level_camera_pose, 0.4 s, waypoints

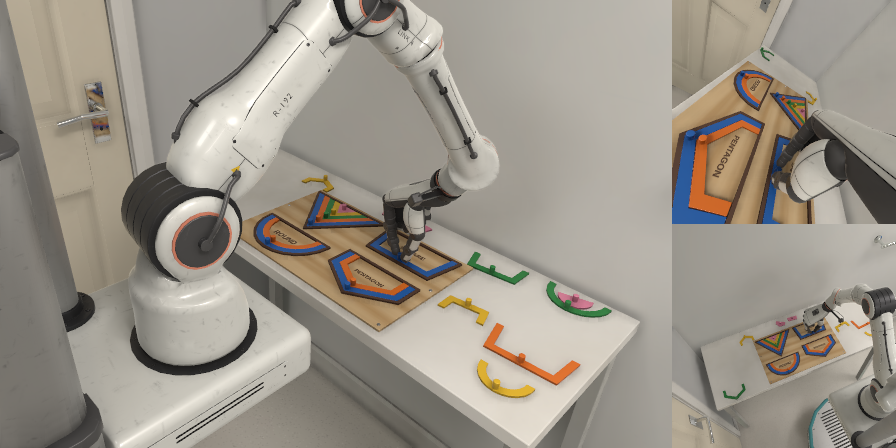R 161 657 1020, -1 100 1, -55 -2 84, 2, tips 21 49 176, 23 79 178, 9 64 89, -15 61 79, -31 59 73. Base. Camera 690, 2 51 86, 100 -3 0
R540664505499600501445498584002t500500500i500500500m500500500r500500500l500500500 B500500500

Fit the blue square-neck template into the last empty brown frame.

R540664505499600501445498584008t500496500i499507500m500499507r500498505l500498505
